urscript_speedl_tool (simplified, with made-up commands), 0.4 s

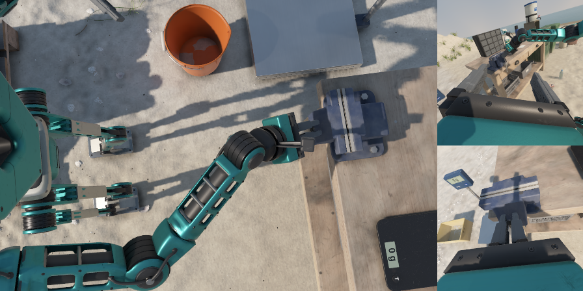R 208 833 134, 76 58 29, 25 15 -96, 12. L -173 726 388, 74 7 -67, -64 41 -66, 94. Camera 1831, 0 99 12, 100 0 0

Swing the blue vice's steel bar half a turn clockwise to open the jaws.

right: speedl(in_tool([-0.007, 0.041, -0.002, -0.01, 0.00, 0.73]), a=5)
right: rq_move(255)
left: speedl(in_tool([0.000, 0.000, 0.000, 0.00, 0.00, 0.00]), a=5)
left: rq_move(0)
